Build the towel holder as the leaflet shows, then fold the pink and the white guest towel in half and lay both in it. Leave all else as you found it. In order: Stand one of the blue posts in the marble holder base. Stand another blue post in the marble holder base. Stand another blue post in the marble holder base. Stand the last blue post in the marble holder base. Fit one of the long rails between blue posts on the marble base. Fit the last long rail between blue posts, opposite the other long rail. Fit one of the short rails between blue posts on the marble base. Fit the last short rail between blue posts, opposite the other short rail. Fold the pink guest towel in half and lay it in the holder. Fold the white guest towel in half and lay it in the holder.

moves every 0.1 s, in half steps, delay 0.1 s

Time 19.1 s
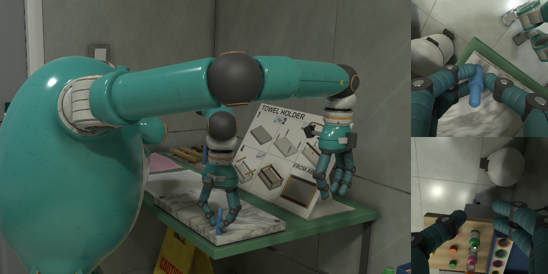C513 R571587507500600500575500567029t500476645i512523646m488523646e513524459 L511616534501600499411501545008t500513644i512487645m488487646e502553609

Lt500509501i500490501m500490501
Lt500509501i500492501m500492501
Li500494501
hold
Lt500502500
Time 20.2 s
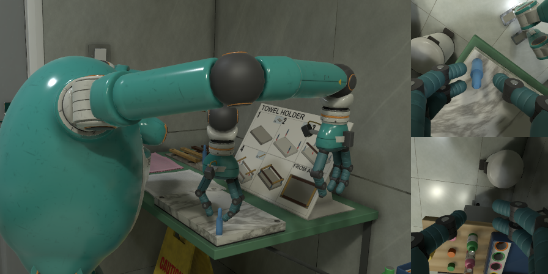C513 R570587514500600500575500567029t500476645i512523646m488523646e516524464 L511605535501600500410501544029t500524645i512478646m488477647e503546611

R487500565 L495458570501490503500
R490500549e512492527 L495478589501488503500
R496502526 L494492599502486501500
L492492605500484500500
L491494607500484500500
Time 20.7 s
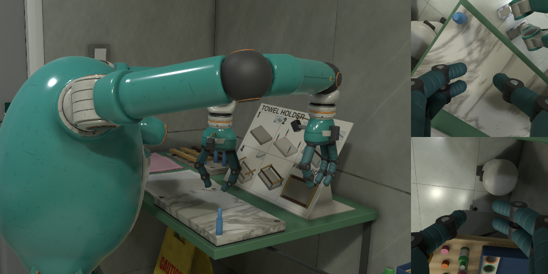C513 R567587527500600500574500567029t500476645i512523646m488523646e519523470 L510597557501600500406501535029t500524645i512478646m488477647e502543635

L493496609501486503500
L493494608501486503500
L496494606502486501500
L497494609502484501500
L497494609500484500500
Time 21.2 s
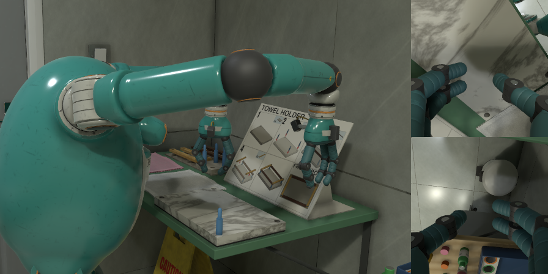C513 R567587527500600500575500567029t500476645i512523646m488523646e519523470 L509595586501600500402501521029t500524645i512478646m488477647e491543662

L498494607500486500500
L502494606502486501500e430482578
L505494605502486501500
L506494608500486500500
L508496608500486500500
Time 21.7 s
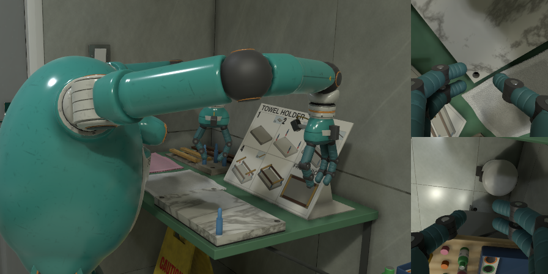C513 R567587527500600500575500567029t500476645i512523646m488523646e519523470 L509593615501600500400501507029t500524645i512478646m488477647e471539683

L510494607500484500500
L511492605500484500500
L513494606502486501500
L515494606502486501500
L517494605500486500500
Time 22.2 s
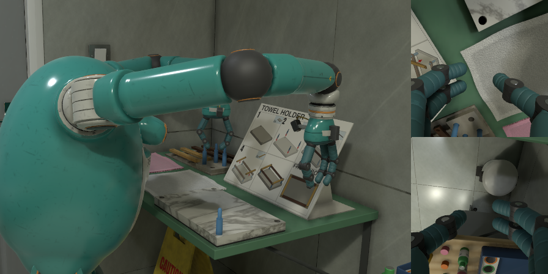C513 R567587527500600500575500567029t500476645i512523646m488523646e519523470 L512592644500600500400500494029t500524645i512478646m488477647e453536693

L519494608500484500500
L519494608502484501500
L519494606503486499500e479488506
L519494606503486499500e486490504
L519494601501486498500e493496502
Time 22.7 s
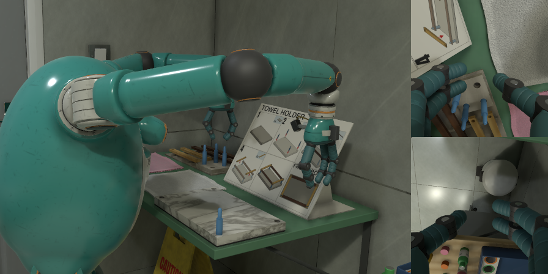C513 R567587527500600500575500567029t500476645i512523646m488523646e519523470 L518590673500600500402500480029t500524645i512478646m488477647e445534696

L518496597500486500500
L516510585502488501500
L511530567502490501500
L507542540
L504546518
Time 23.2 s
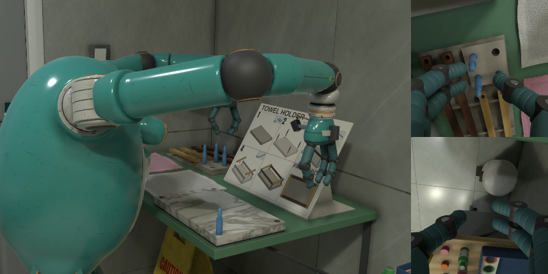C513 R567587527500600500575500567029t500476645i512523646m488523646e519523470 L522593696499600499405499469029t500524645i512478646m488477647e447537696

L503532505
hold
hold
hold
L500526500501498498500t500496500i500503500m500504500
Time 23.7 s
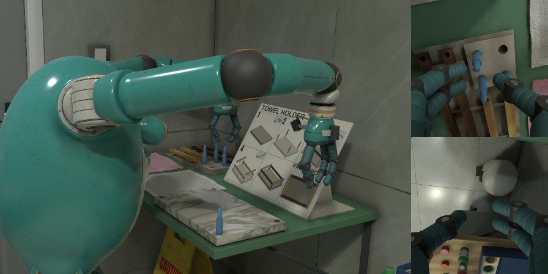C513 R567587527500600500575500567029t500476645i512523646m488523646e519523470 L522599697500600500405500469029t500524645i512478646m488477647e447538696

L500552500i500504500m500505500
L500562500t500496500i500504500m500505500
L502556501t500496500i500504500m500504500
L500548500t500499500i500501500m500501500
L498536499t500493498i500505499m500506498
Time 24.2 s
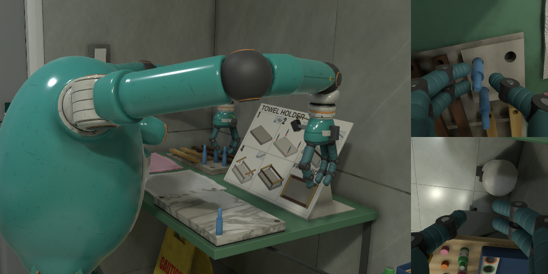C513 R567587527500600500575500567029t500476645i512523646m488523646e519523470 L523613697500600500405500468018t500519645i512482646m488483647e448544696

L500518500t500498500i500501500m500502500
Lt500493498i500505499m500506499
Lt500500501i500501500m500500501
Lt500495499i500504499m500504499
Lt500498502i500503501m500502501
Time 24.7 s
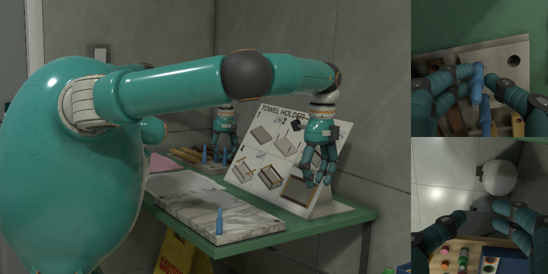C513 R567587527500600500575500567029t500476645i512523646m488523646e519523470 L523615697501600500405501468010t500514644i512486646m488487646e448545696

Lt500498501
Lt500498499i500502499m500502499
Lt500490494i500507496m500508496
Lt500488494i500508496m500509496
Lt500491496i500506498m500506498
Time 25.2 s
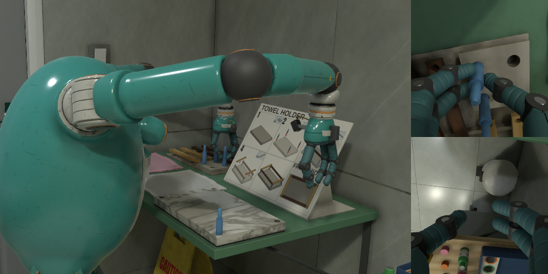C513 R567587527500600500575500567029t500476645i512523646m488523646e519523470 L523615697501600500405501468005t500511644i512488645m488490645e448545696

Lt500491496i500508497m500507497
hold
R496500501 L500496500
R470500507 L500472500
R441500512 L499442497e497470501
R414498517 L498416487e496460501
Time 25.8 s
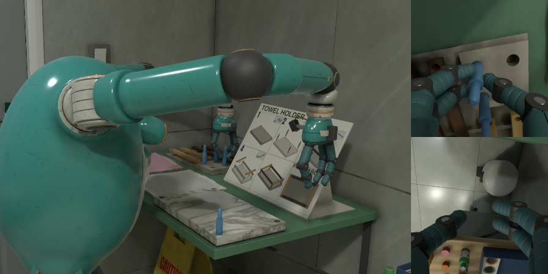C513 R563587528500600500575500567029t500476645i512523646m488523646e517522467 L523611697501600500405501468004t500511644i512488645m488490645e447542696

R398500521 L497408472e498462499
R393500523 L498424444e501470498
R393502523 L496448418
R396502522 L495478403
R400500521 L493498396499500502500
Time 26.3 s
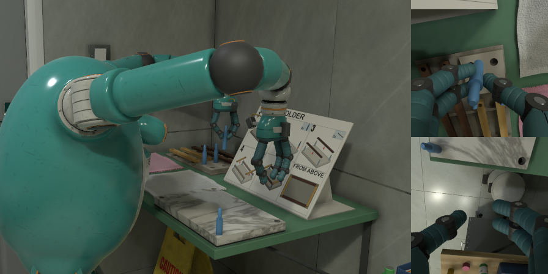C513 R535587533501600500575500567029t500476645i512523646m488523646e513519462 L521592683501600501405501468004t500511644i512488645m488490645e447535695

R418500517 L493508394
R439500513 L494510392
R468500506 L496512393
L496512393e544508483
R500500500e499494502 L500510394e552508477
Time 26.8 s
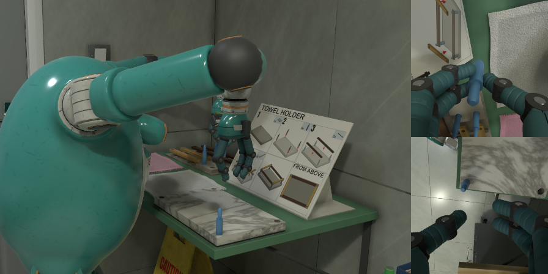C513 R519587537501600500575500567029t500476645i512523646m488523646e513518463 L519595654500600500405501468004t500511644i512488645m488490645e456538692

L505510396e561514470
R500500500 L510510396e566518461
L514512395e570518454
L519512394
L524514396
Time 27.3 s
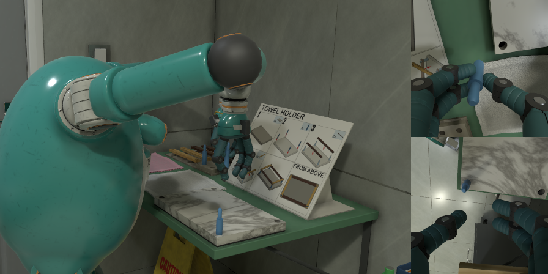C513 R519587537500600500575500567029t500476645i512523646m488523646e513517463 L522598625501600500405501468004t500511644i512488645m488490645e474542681

L529510400
L534510400
L538510401
L541512404
L545510405
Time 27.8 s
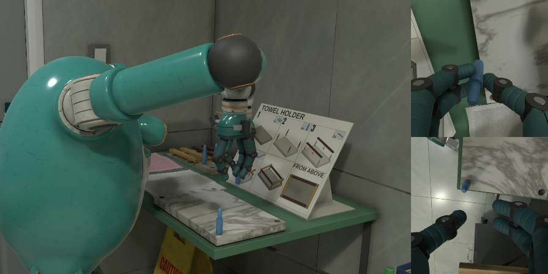C513 R519587537500600500575500567029t500476645i512523646m488523646e513517463 L530601598500600500405500468004t500511644i512488645m488490645e492546660

L546510406e546500406
L549510405e539496401
L550510407
L548510408
L546510412
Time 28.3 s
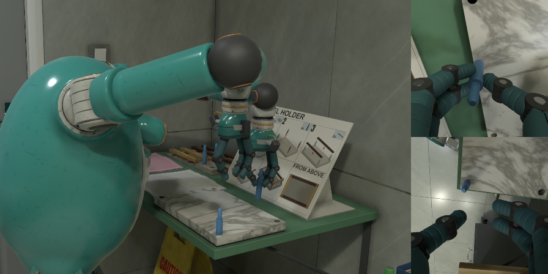C513 R519587537500600500575500567029t500476645i512523646m488523646e513517463 L543603572500600500405500468004t500511644i512488645m488490645e502547633

L539508427
L529506446
L516502472
hold
hold
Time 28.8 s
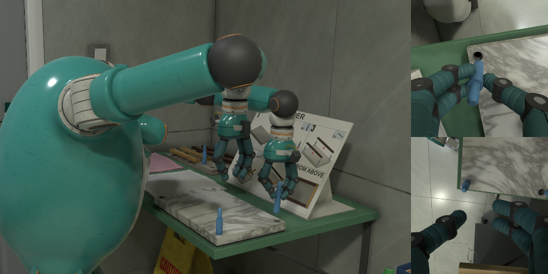C513 R519587537500600500575500567029t500476645i512523646m488523646e513517463 L550605557500600500405500468004t500511644i512488645m488490645e504547617

L499500502501500498500
hold
hold
L501512496501500498500
L503524492499500496500
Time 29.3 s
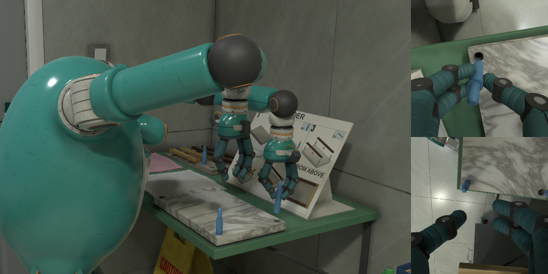C513 R519587537500600500575500567029t500476645i512523646m488523646e513517463 L550605558501600500405501468004t500511644i512488645m488490645e504548617

L502528494
L501522498
L500520500
L500522500
hold
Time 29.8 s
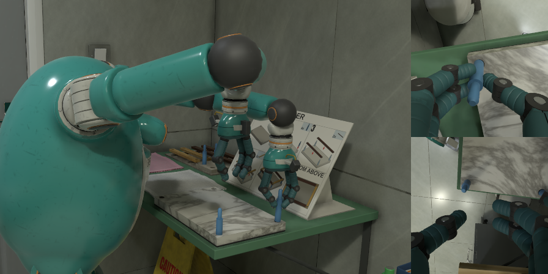C513 R519587537500600500575500567029t500476645i512523646m488523646e513517463 L551612557503600500405502468004t500511644i512488645m488490645e503551616

hold
L500500500
hold
L500502500
L500512500
L500522500t500493498i500507498m500505499
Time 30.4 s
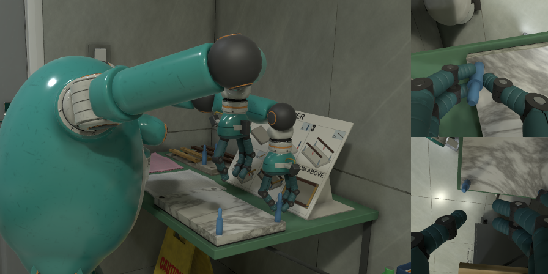C513 R519587537500600500575500567029t500476645i512523646m488523646e513517463 L550614557502600500405502468004t500511644i512488645m488490645e503552616

L500516500t500498499i500502499m500502499
Lt500501500i500499500m500499500
Lt500502500i500497500m500498500
Lt500503500i500496500m500496500
Lt500504500i500495500m500495500
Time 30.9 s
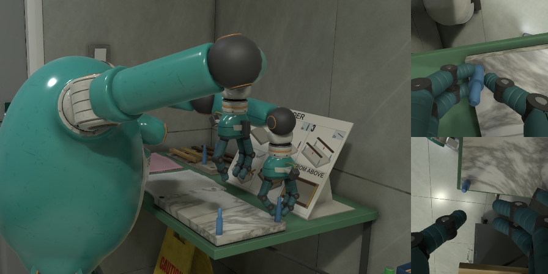C513 R519587537500600500575500567029t500476645i512523646m488523646e513517463 L550616557502600500405502468010t500514644i512486646m488488646e503553616

L500500500t500509500i500492500m500490500
Lt500508501i500494501m500491501
Lt500506501i500495501
hold
Lt500502500
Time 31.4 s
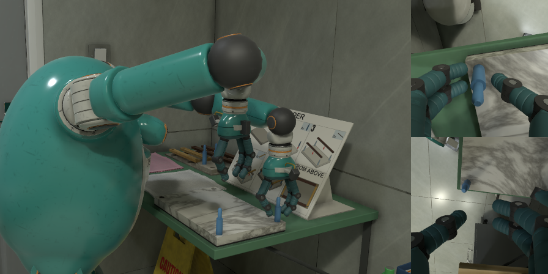C513 R519587537500600500575500567029t500476645i512523646m488523646e513517463 L550616557502600500405502468028t500523645i512478646m488478646e503553616

Lt500501500m500499500
L500494500
L498464506501500503500e503474503
L496436513501502504500e504460514
L489442534499508504500e503468541
L479470556499518502500
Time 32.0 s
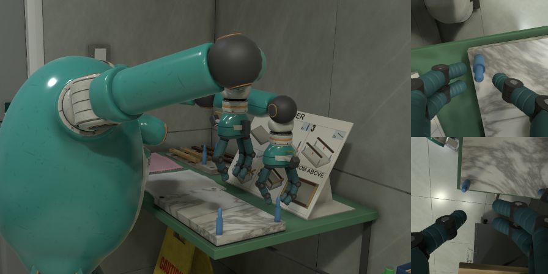C513 R519587537500600500575500567029t500476645i512523646m488523646e513517463 L549606560501600500404501471029t500524645i512477646m488477646e503547620

L471486581499524502500
L466488596499528502500
L462490606499530502500
L461490603500530500500
L461490603500530500500e461488599
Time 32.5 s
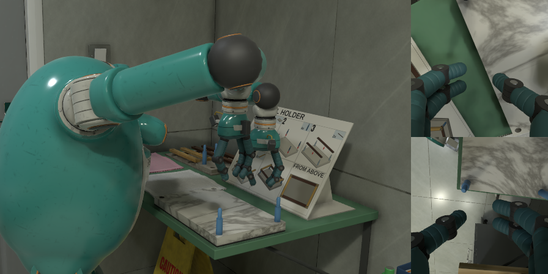C513 R519587537500600500575500567029t500476645i512523646m488523646e513517463 L540603585501600500400501496029t500524645i512477646m488477646e498547648

L462488606501530503500
L464488606501530503500
L467490603499528502500
L469490606500530500500
L471490606500530500500
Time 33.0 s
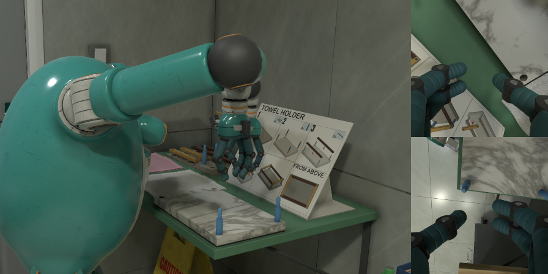C513 R519587537500600500575500567029t500476645i512523646m488523646e513517463 L531600614501600500403501524029t500524645i512477646m488477646e483544673

L474490609499530502500
L476488608499530502500e432478559
L478490609500530500500e430476550
L480490609502530501500
L483488608500530500500
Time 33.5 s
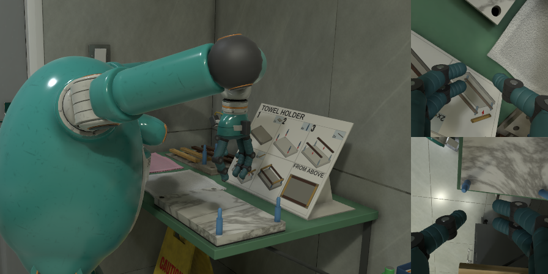C513 R519587537500600500575500567029t500476645i512523646m488523646e513517463 L525596644501600500413501550029t500524645i512477646m488477646e464539688

L485492609500530500500
L488488610500530500500
L490488611500530500500
L491488609500530500500
L490490611502532501500
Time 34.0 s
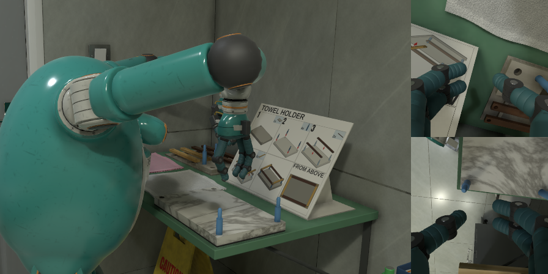C513 R519587537500600500575500567029t500476645i512523646m488523646e513517463 L522594674500600499431501572029t500524645i512477646m488477646e449536695

L491490609502530501500
L492490607501530498500e479488506
L492492594501526498500
L493496576501522498500
L496514549502516501500
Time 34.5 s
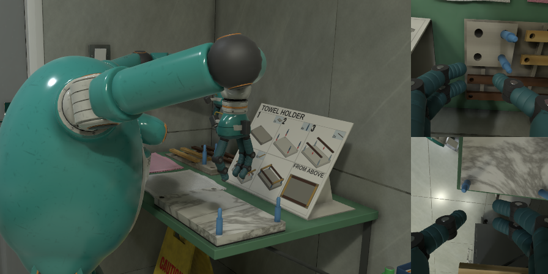C513 R519587537500600500575500567029t500476645i512523646m488523646e513517463 L520592700500600499450501587029t500524645i512477646m488477646e444535696

L499530529502508501500
L500524513
L499508504
hold
hold
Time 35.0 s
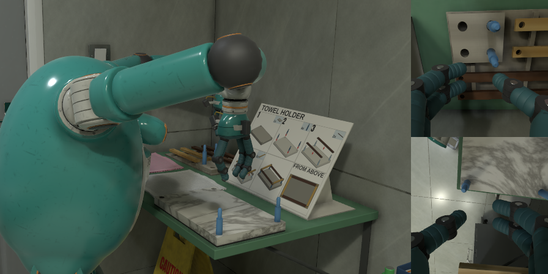C513 R519587537500600500575500567029t500476645i512523646m488523646e513517463 L519596704500600500454500589029t500524645i512477646m488477646e444536696

hold
B493504495
B480511487
B467519479
B457525472
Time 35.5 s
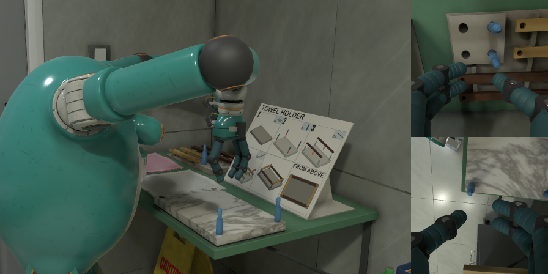C513 R511588536499600500577500564029t500476645i512523646m488523646e502517463 L517596703500600500457500590029t500524645i512477646m488477646e441536698

B452528469
B451529468
B456526471
B464521476
B476514484
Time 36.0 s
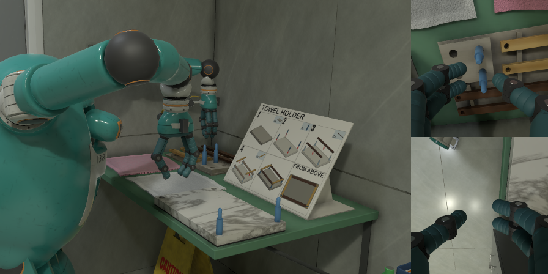C513 R480587537500600500583500555029t500476645i512523646m488523646e464517465 L504596703500600500467500594029t500524645i512477646m488477646e430536706

B489506493
hold
hold
hold
hold
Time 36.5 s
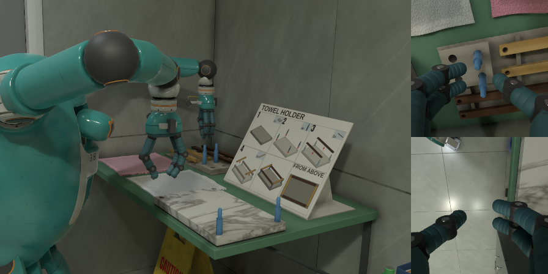C513 R478588537500600500584500554029t500476645i512523646m488523646e460517465 L504596702500600500468500595029t500524645i512477646m488477646e429536706

hold
hold
hold
hold
hold
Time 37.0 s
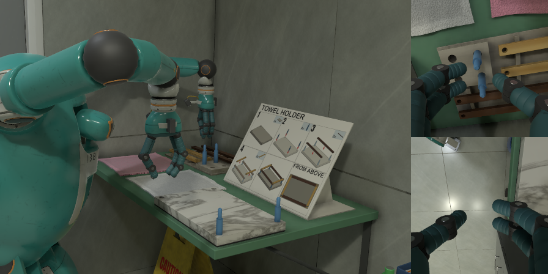C513 R477587537500600500584500554029t500476645i512523646m488523646e460517465 L504596702500600500468500595029t500524645i512477646m488477646e428536706

L502512500
L506522499
L504518499
hold
hold
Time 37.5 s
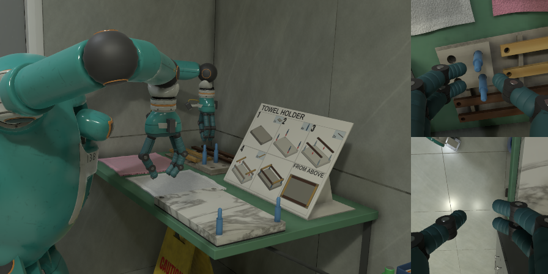C513 R477587537500600500584500554029t500476645i512523646m488523646e460517465 L505599702500600500468500595029t500524645i512477646m488477646e429538706

hold
L500526500t500496500i500504500m500504500
L498552500500502500500t500497499i500502499m500502499
L498564500t500490497i500508498m500508498
L500558500500500500500t500496500i500504500m500504500
L500546502t500498501
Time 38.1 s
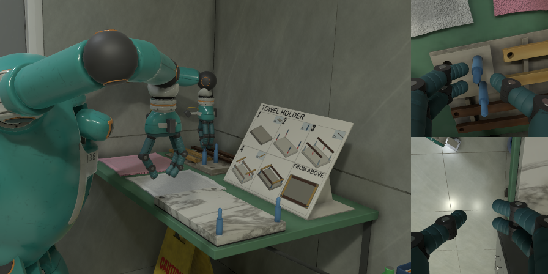C513 R477587537500600500584500554029t500476645i512523646m488523646e460517465 L504609702500600500469500595018t500517644i512482645m488482645e430542706

L500534502t500502501i500499501m500499501
L500520500t500492497i500506498m500506498
Lt500499500i500501500m500502500
Lt500496499i500503499m500503499
Lt500501502i500500501m500500501
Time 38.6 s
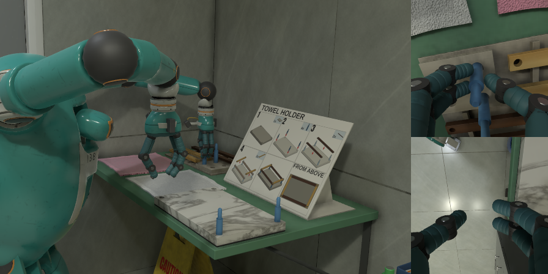C513 R477587537500600500584500554029t500476645i512523646m488523646e460517465 L504616702500600500468500595011t500514644i512486645m488486645e430545706

Lt500499501i500502501m500503501
Lt500498501i500502501
Lt500498500i500501500m500501500
Lt500490496i500507497m500507497
Lt500484492i500512494m500512494
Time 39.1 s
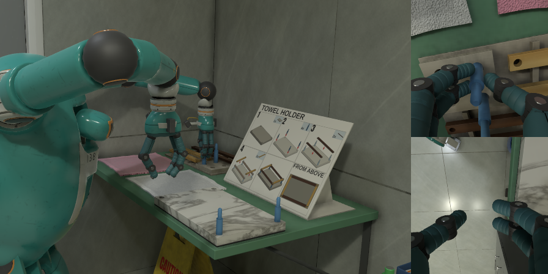C513 R477587537500600500584500554029t500476645i512523646m488523646e460517465 L504615702500600500468500595008t500513645i512487646m488487646e430545706

Lt500487494i500510496m500510496
Lt500490496
Lm500508498
Lm500507498
Lt500491496
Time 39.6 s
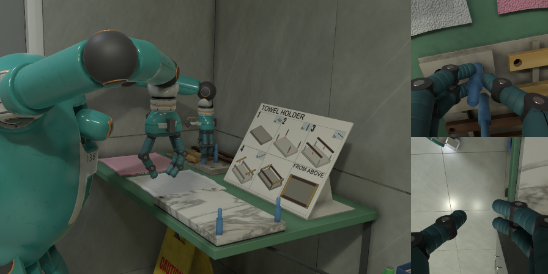C513 R477587537500600500584500554029t500476645i512523646m488523646e460517465 L504615702500600500468500595004t500510644i512488646m488489646e430545706

L500496500t500492497i500508498m500506498
L498472498t500493497i500507498m500505498
L497448491500502500500
L493448470500506500500t500494497i500506497m500504498
L487460447500512500500t500494498i500505498
